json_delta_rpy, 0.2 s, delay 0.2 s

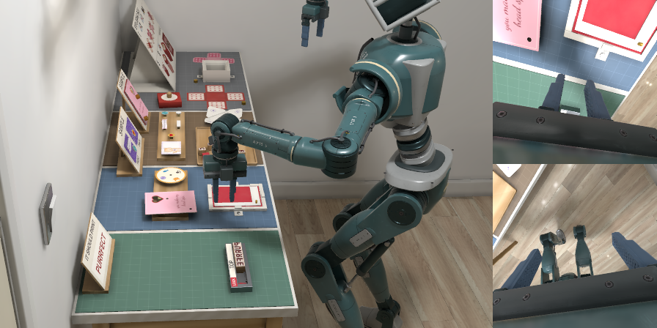R 382 -153 304, 0 0 -100, 0 -100 0, 110. L 296 560 85, 0 1 -100, -79 -62 0, 32. Base. Camera -454 1845 1069, 41 -76 -51, -87 -49 4

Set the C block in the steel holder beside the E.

{"left": {"position": {"x": 32.5, "y": -36.2, "z": -0.2}, "rotation": {"roll": -0.1, "pitch": -0.1, "yaw": 0.4}}}
